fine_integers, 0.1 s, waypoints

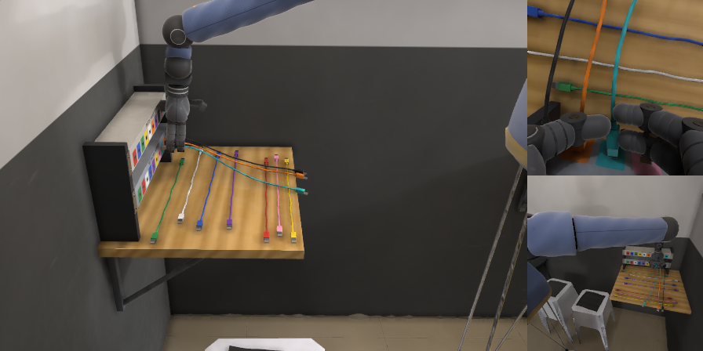R 866 -714 959, 11 -6 -99, -10 99 -7, 4, tips 0 -16 159, 15 7 160, -15 13 161. Base. Camera 593 594 1557, 0 -88 -47, -100 -1 1
86575,-71429,95864,-1510,30311,-984,384,0,-1616,15883,1517,686,15952,-1517,1349,16110,0,0,0

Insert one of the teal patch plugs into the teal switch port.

86833,-71466,95772,-1032,30358,-988,0,0,-933,15531,1517,345,15723,-1517,566,15761,3,2,-1
